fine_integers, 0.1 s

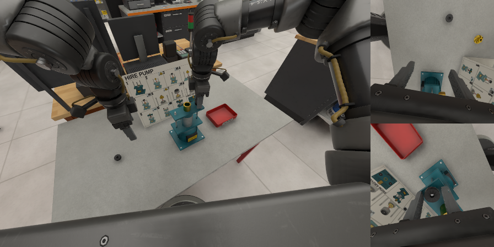R 524 -112 230, 0 0 -100, -100 1 0, 40. L 395 151 258, 0 0 -100, 97 26 0, 76. Base. Head -6 53. Camera 125 -8 607, 60 -7 -79, -11 -99 0
52430,-11167,22982,22110,-22298,38,4037,39495,15090,25752,19067,24905,7,7551,0,0,0,-1115,9176

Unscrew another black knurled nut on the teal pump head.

52443,-11213,22983,15634,-27225,23,4037,39506,15079,25761,19064,24903,7,7551,-2,-3,-2,-1124,9173
